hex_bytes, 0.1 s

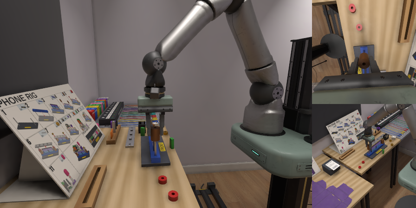R -4 208 555, 0 100 0, -100 0 -10, 31. Base. Camera 1129, 0 20 98, 100 1 0

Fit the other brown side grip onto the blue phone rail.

8017FE892800800800FFF800800800
